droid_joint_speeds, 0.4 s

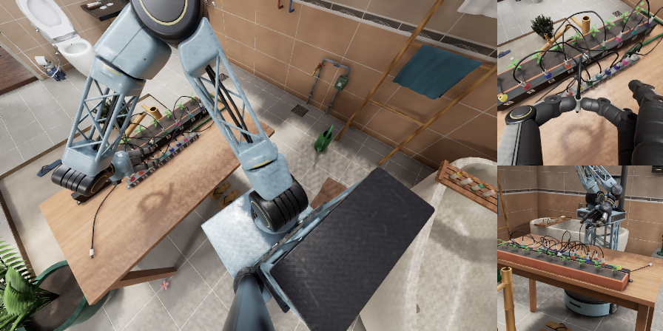R joints 3 41 65 122 -92 73 -133, 592 344 227, 64 -19 -74, -36 -93 -8, 6, tips 0 -18 159, 30 94 176, 0 11 159, -30 95 176. Torso joints 499. Base. Camera -8 163 832, 39 -30 -87, -61 -79 0

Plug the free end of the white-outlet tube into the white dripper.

[-0.06, 0.13, -0.57, 0.07, -1.21, 0.20, 0.17, 1.00, 0.000, 0.000, 0.000, 0.000, 0.000, 0.000, 0.000, 0.000, 0.000, 0.000, 0.000, 0.000, 0.000, 0.000, 0.000, 0.000]
